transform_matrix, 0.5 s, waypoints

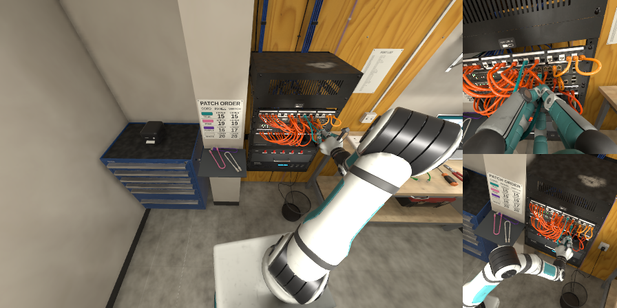R 585 -385 1302, 100 -7 -5, -8 -48 -87, 3, tips 0 -3 147, 7 1 150, 5 10 152, -7 13 149, -7 1 150. Base. Camera 21 172 1813, 68 -10 -73, -15 -99 0
matrix: -0.039 -0.080 0.996 0.585 -0.874 -0.481 -0.073 -0.385 0.485 -0.873 -0.051 1.302; gripper: 0.003; thumb: 0.000 -0.003 0.147; index: 0.007 0.001 0.150; middle: 0.005 0.010 0.152; ring: -0.007 0.013 0.149; little: -0.007 0.001 0.150
base: 0.000 0.000 0.000

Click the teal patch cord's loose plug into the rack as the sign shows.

matrix: -0.045 -0.071 0.996 0.591 -0.851 -0.520 -0.075 -0.385 0.524 -0.851 -0.037 1.300; gripper: 0.058; thumb: 0.000 0.029 0.118; index: -0.044 0.015 0.099; middle: -0.027 -0.038 0.099; ring: 0.020 -0.027 0.104; little: 0.045 0.012 0.100
